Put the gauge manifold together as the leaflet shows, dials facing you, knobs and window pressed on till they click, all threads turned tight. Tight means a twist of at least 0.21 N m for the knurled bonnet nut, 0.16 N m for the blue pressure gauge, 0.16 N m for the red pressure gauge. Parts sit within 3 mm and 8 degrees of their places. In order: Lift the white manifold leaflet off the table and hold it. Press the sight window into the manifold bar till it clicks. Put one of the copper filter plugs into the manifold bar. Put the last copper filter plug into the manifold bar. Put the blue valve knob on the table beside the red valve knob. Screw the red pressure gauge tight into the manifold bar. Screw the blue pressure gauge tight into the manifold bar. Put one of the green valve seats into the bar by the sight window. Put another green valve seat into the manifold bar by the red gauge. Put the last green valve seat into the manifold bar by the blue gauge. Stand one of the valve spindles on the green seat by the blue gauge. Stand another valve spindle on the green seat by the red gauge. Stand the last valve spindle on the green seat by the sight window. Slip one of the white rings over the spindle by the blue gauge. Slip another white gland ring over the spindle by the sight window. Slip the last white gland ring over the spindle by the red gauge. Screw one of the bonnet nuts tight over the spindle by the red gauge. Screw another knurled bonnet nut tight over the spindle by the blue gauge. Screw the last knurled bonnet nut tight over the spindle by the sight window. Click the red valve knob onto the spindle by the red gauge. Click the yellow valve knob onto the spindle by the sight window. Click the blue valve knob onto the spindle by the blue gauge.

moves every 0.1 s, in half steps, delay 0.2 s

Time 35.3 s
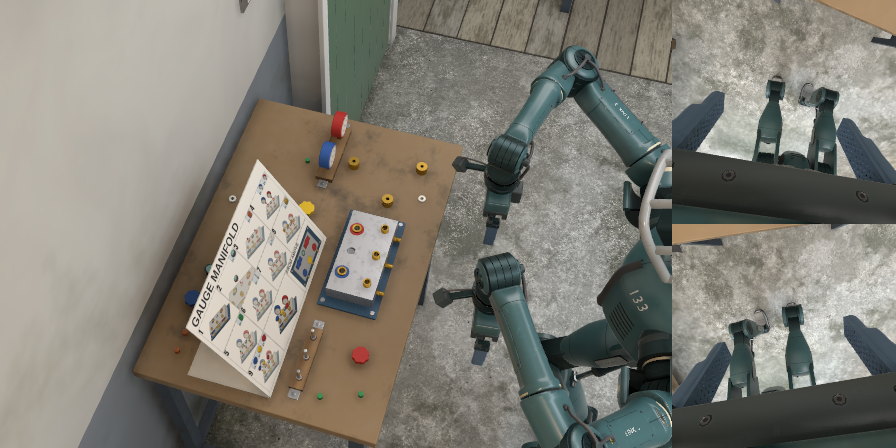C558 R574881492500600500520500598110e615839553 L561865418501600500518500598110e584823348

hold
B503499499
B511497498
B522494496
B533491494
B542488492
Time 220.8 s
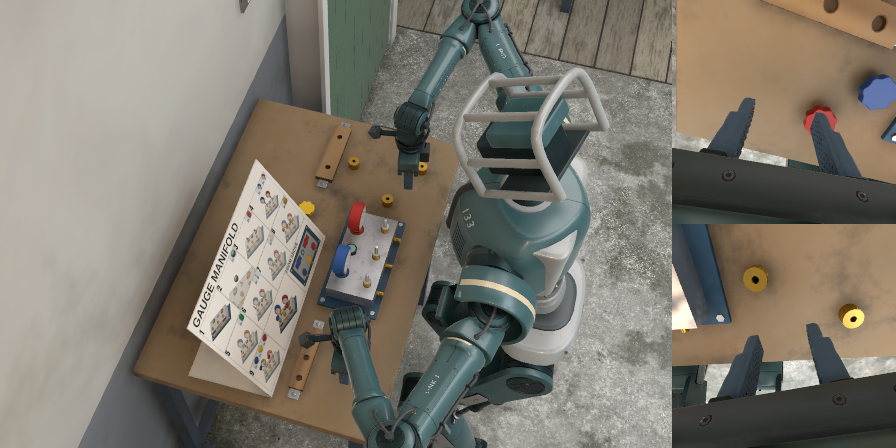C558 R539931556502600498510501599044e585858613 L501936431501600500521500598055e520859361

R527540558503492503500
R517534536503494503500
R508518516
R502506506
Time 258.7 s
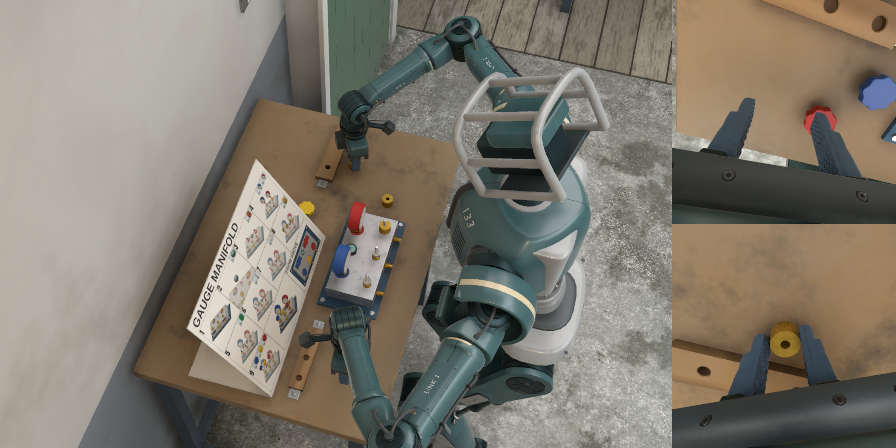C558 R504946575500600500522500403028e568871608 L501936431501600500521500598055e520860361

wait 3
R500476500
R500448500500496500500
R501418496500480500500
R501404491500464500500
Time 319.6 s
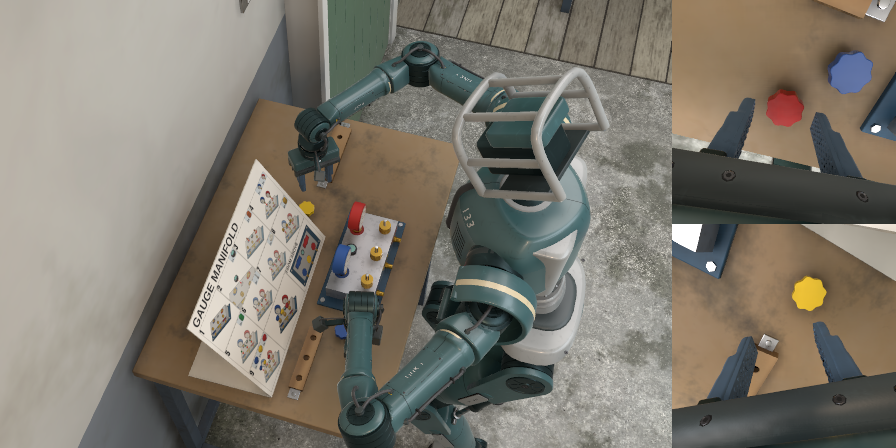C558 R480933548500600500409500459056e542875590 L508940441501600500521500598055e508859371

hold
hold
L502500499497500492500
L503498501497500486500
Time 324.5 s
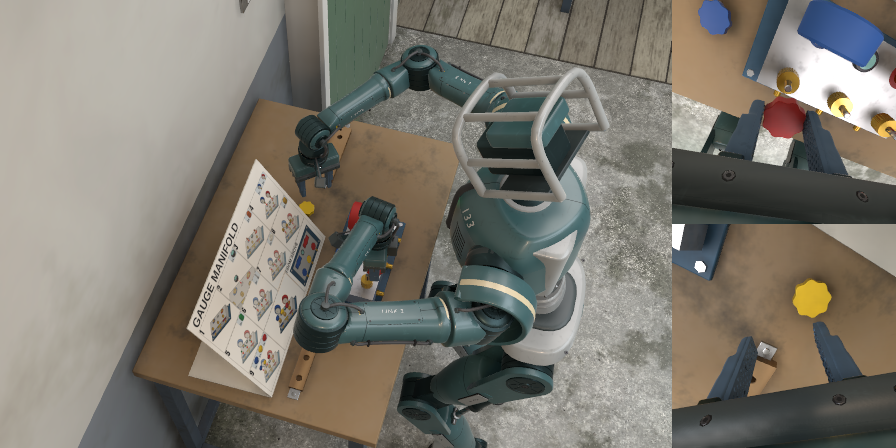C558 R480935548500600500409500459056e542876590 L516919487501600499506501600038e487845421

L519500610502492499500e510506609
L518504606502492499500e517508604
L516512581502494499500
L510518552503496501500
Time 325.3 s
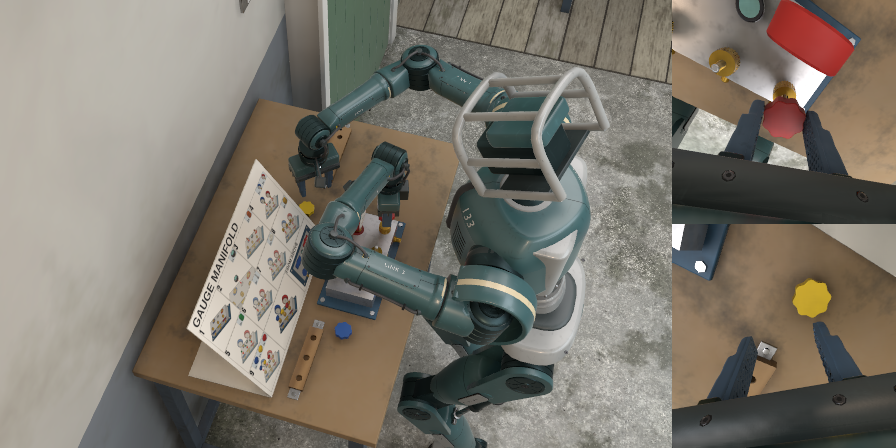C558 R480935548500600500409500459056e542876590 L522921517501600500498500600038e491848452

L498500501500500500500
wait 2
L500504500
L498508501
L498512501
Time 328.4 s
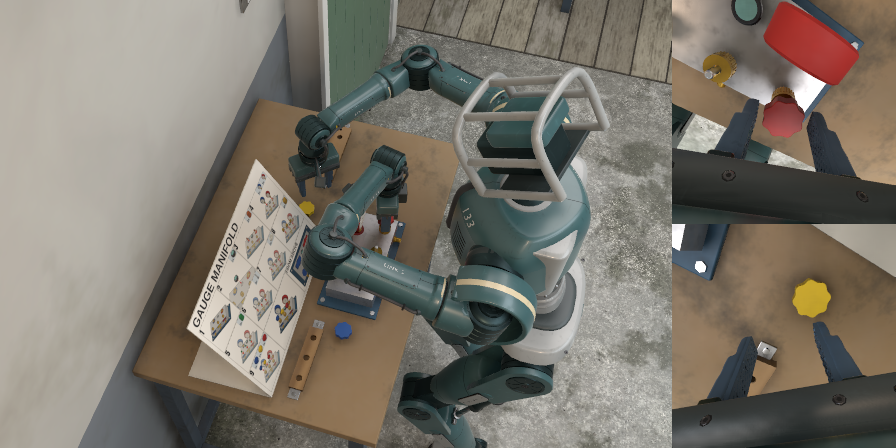C558 R480935548500600500409500459056e542876590 L521925517500600500498500600048e491849452

R473516459486524496500 L489454470502492499500
R472518457485526495500 L477460434500488500500
R480514467488518496500 L468476407498484501508
R490506482493508498500 L464492396499482498500
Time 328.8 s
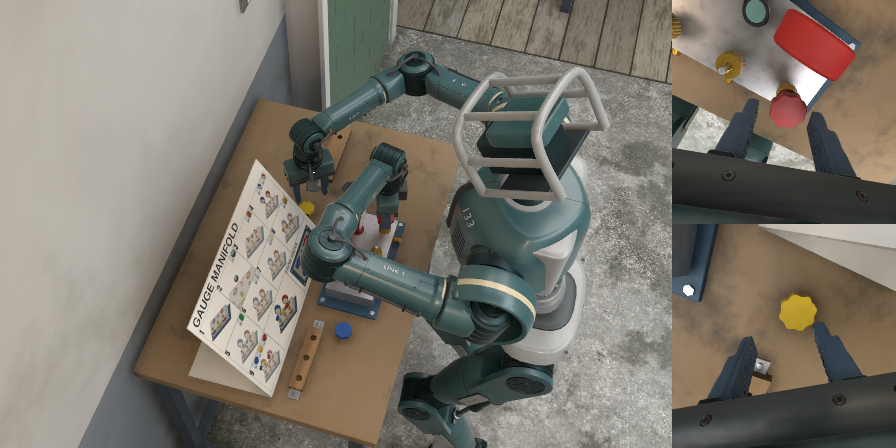C558 R476938542502600492404500471056e538879585 L520918513500600501494499600048e489845443

L464502396499482498500e496492385
L463508394498482501500e504498384
L466508395498482501500e512504382
L466510395498482501500e520510381
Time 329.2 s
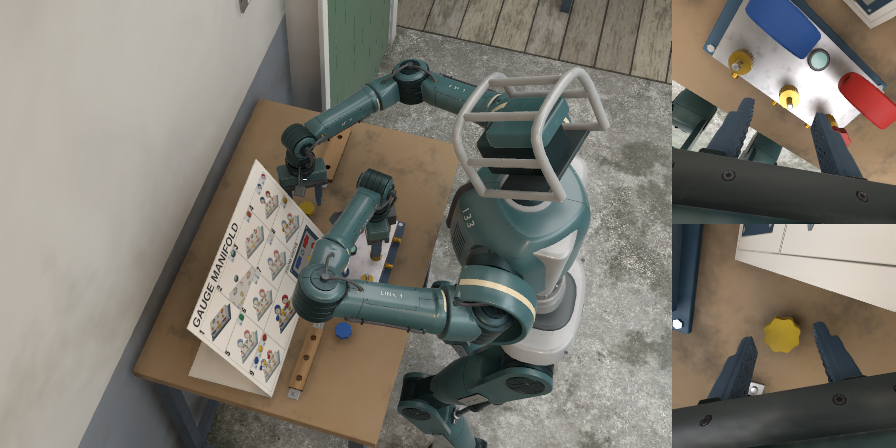C558 R474939539503599488403500477056e537880583 L513916491501600501481499598056e488844419

L464510396498482501500e531514381
L464510396498482501500e541520382
L464512396500482500500e554520388
L464520396498482501500
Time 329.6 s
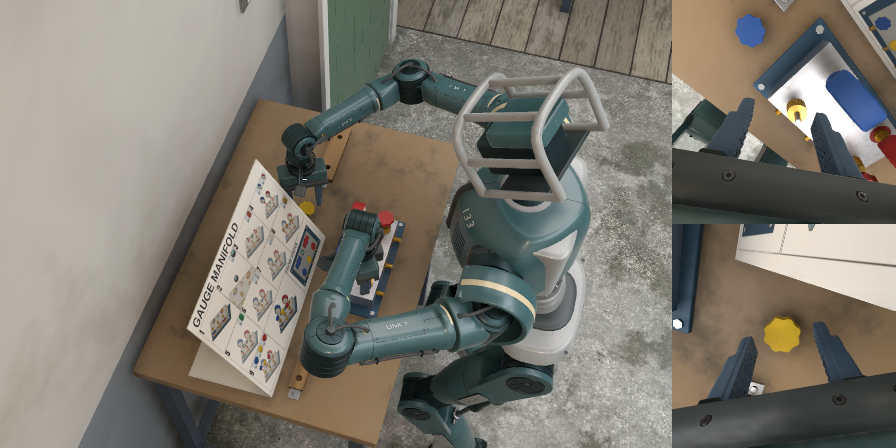C558 R474939539503599488403500477056e537880583 L505918468500600501468500595056e495847392

L467538406497484499500
L472562421497486499500
L482570447498488501500
L491564475
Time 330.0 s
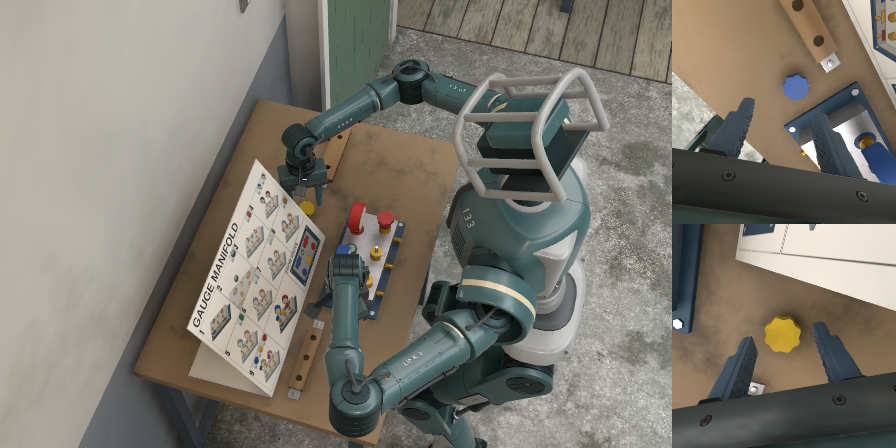C558 R474939539503599488403500477056e537880583 L498924447501600501457500590056e507854373

L498544494
L500520500500500500500
hold
hold
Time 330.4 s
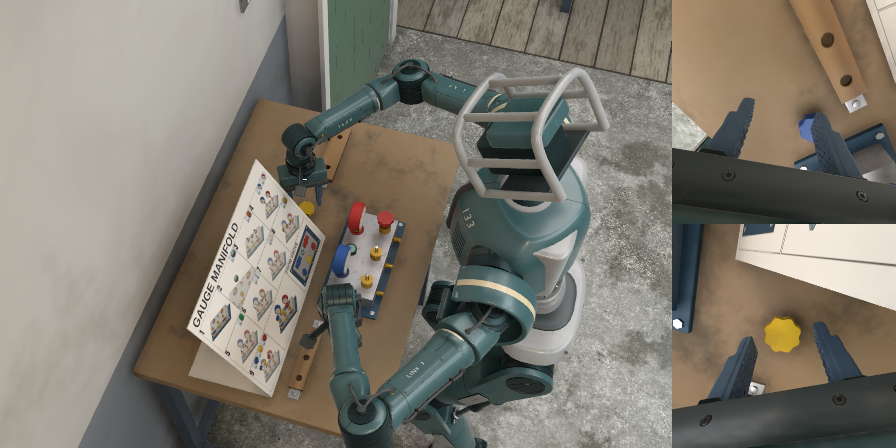C558 R474939539503599488403500477056e537880583 L497936442501600500453500588056e508858372

hold
R501502502507500502500
R503502503514500504500
R503500503517500505500
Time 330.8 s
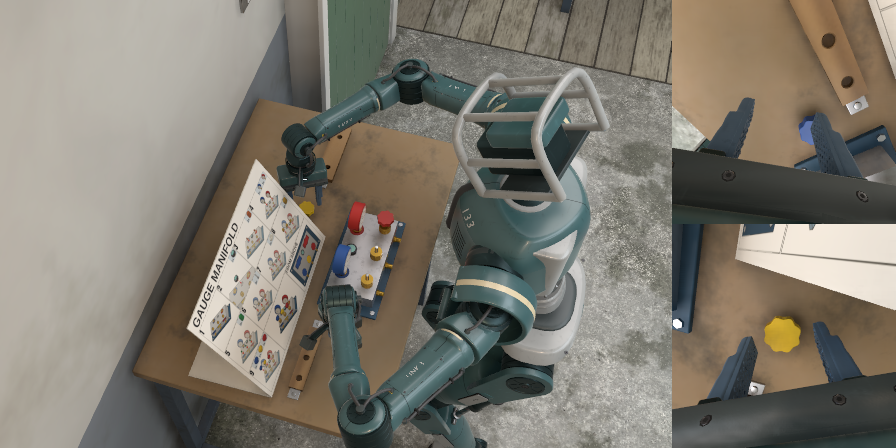C558 R474940539502600491403500477056e537880583 L497936442501600500453500588056e508858372

R504500505514500504500
R501500504509500501500
hold
hold
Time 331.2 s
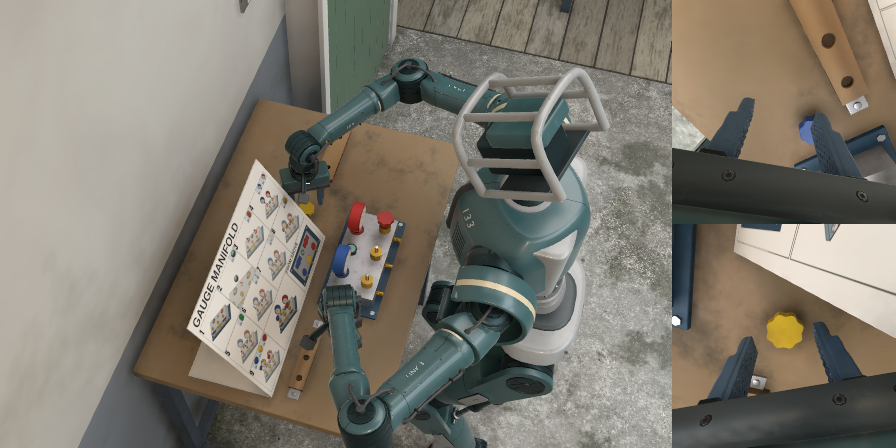C558 R475939540500600499403500477056e536879583 L497936442501600500453500588056e508858372

hold
hold
hold
R502502499
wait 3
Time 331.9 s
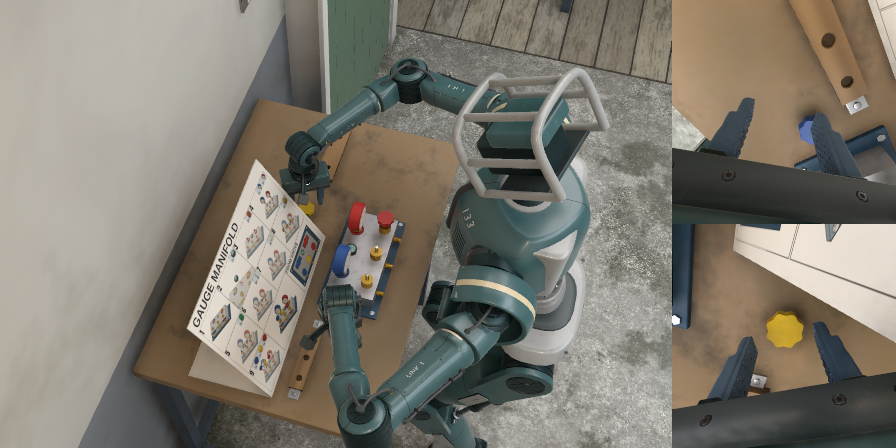C558 R475940540500600500403500477056e536879583 L497936442501600500453500588056e508858372

R500518500
R497534499
R497530499
R498516501
hold
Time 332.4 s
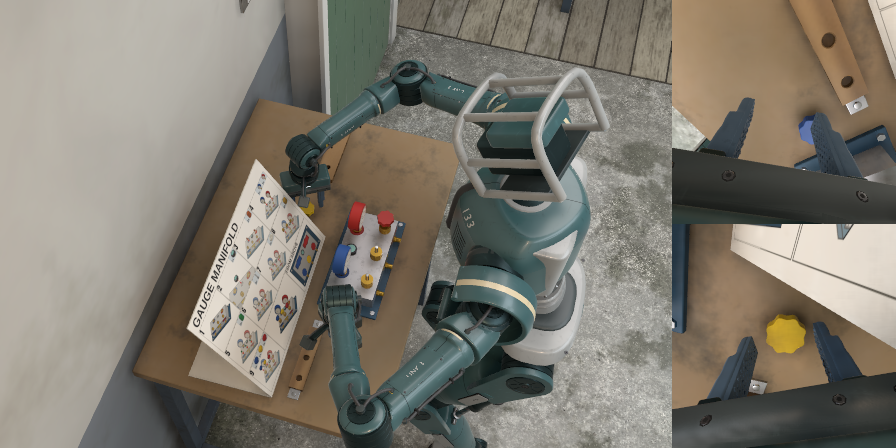C558 R475944540500600500403500477056e536881582 L497936442501600500453500588056e508858372

hold
R499500498500500500460
R499500498500500500460
R500500500500500500460
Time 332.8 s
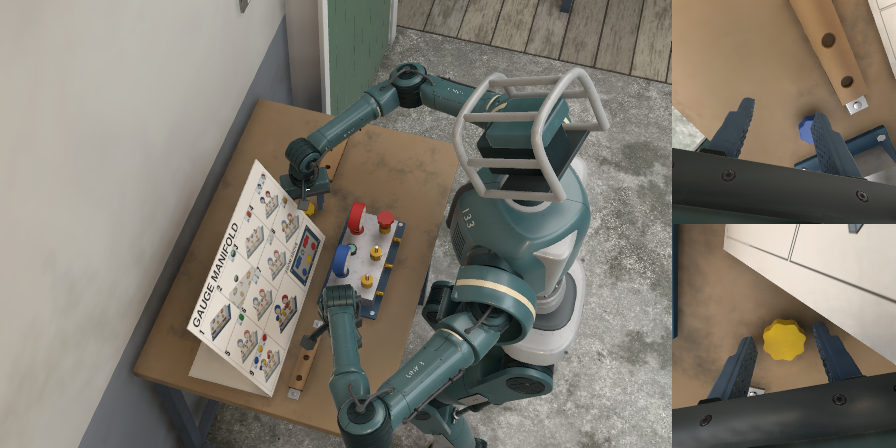C558 R475945540500600500403500477056e536881582 L497936442501600500453500588056e508858372

R500500500500500500460
R500498500500500500490
R500498500500500500490
R500500500500500500490
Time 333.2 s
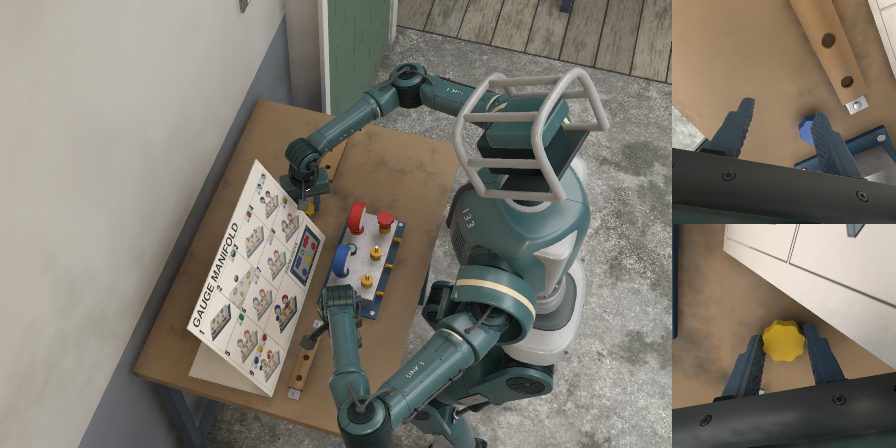C558 R475945540500600500403500477038e536881582 L497936442501600500453500588056e508858372

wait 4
R500474500
R500446500
R501418502
R502402499500496500500
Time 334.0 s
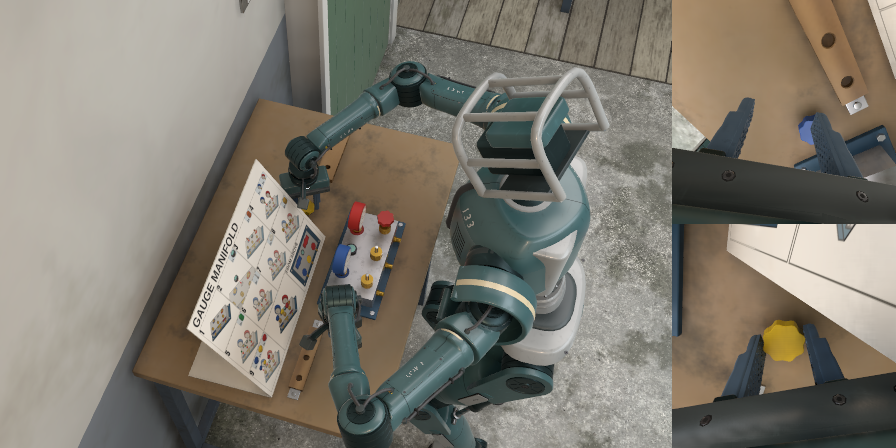C558 R475940540500600500403500477038e536879582 L497936442501600500453500588056e508858372

R507394495500478500500
R516400486502456499500
R532418470500428500500
R549440453500408500500
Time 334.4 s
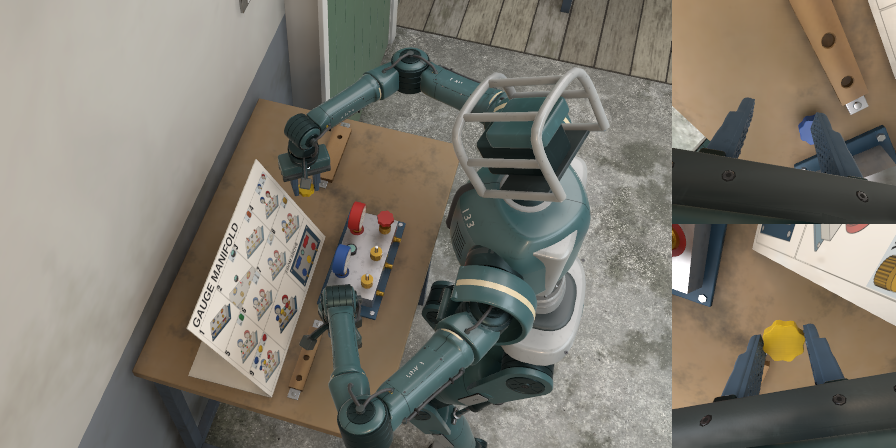C558 R476918538500600500408500461038e535869584 L497936442501600500453500588056e508858372

R559462445500400500500
R562480442502398499500
R564490440499396498500
R564494440499398498500
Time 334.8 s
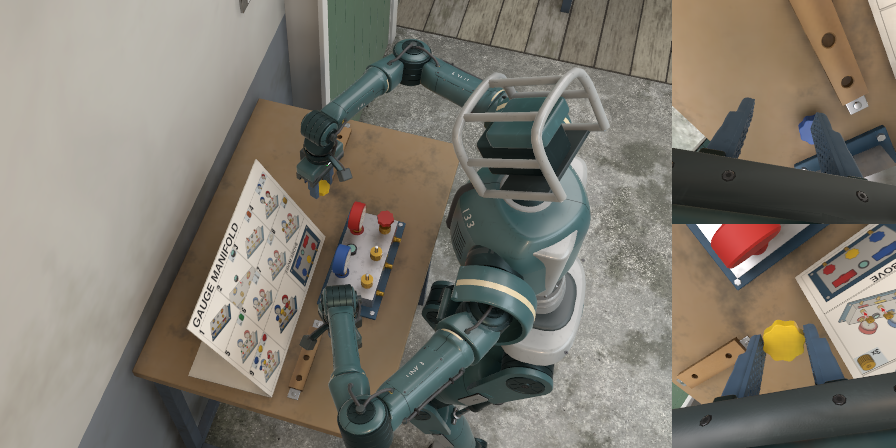C558 R488909527500600500456500410038e535865584 L497936442501600500453500588056e508858372

R564498440500398500500
R564500440500398500500
R566504439499396498500
R564510442499398498500
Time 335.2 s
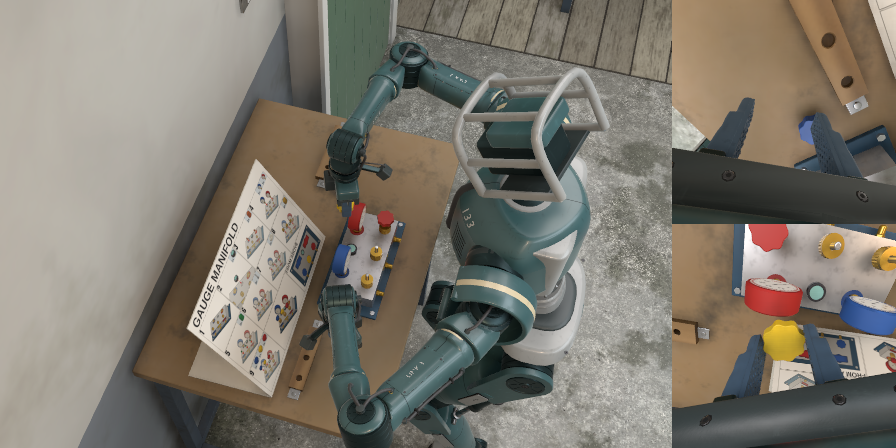C558 R502908514500600501531501405038e533865581 L497936442501600500453500588056e508858372

R559528444500400500500
R551546451500406500500
R534554469499438498500
R513550489497472499500
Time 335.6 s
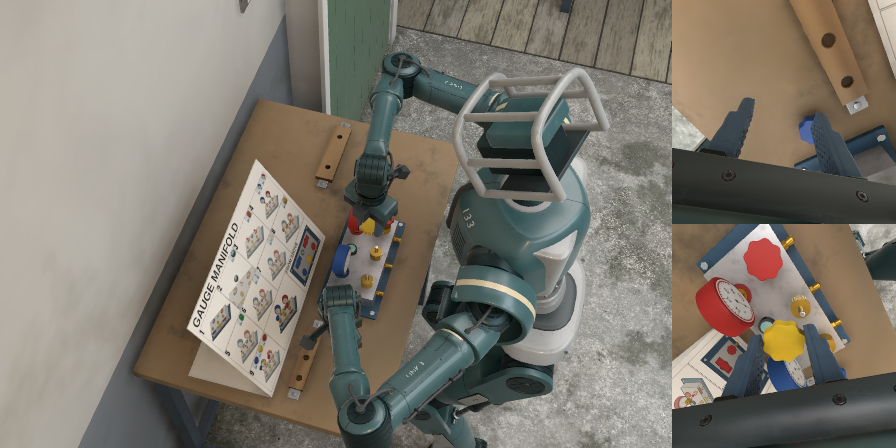C558 R514914502500600501587501451038e529868574 L497936442501600500453500588056e508858372

R502532499
hold
hold
hold
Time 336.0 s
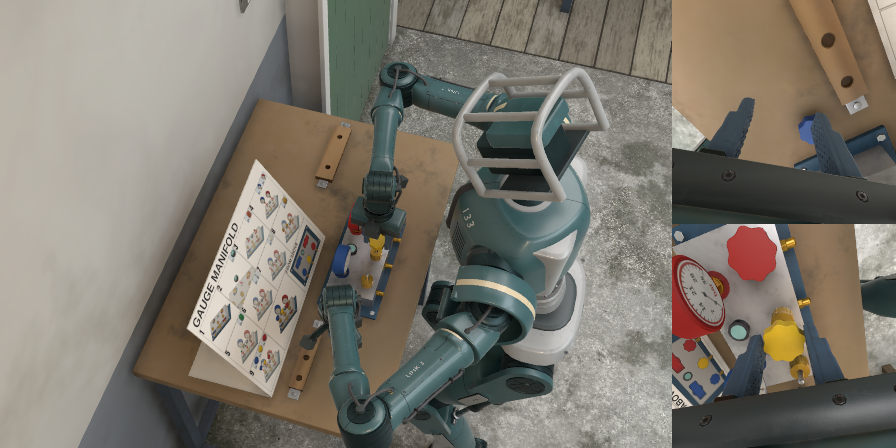C558 R516921501500600500592500462038e529873574 L497936442501600500453500588056e508858372

hold
hold
hold
R498498501
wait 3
R500506500
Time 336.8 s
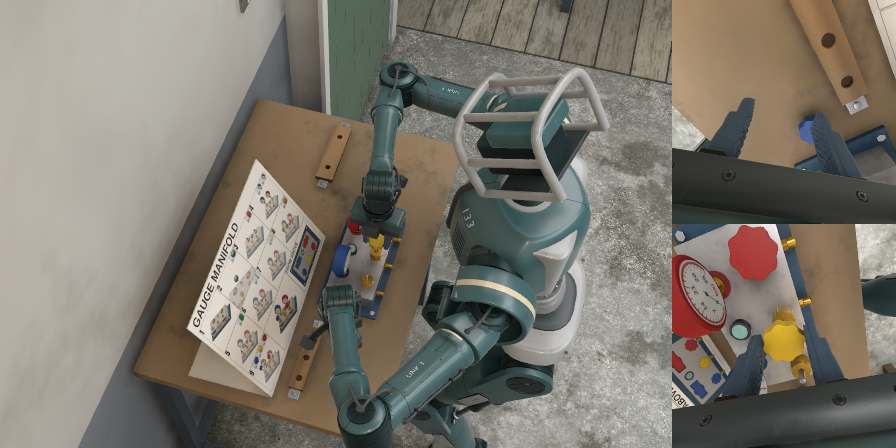C558 R516921501500600500592500462038e529872574 L497936442501600500453500588056e508858372

R499510498
R499512498
R502512499
R502512499
R500510500
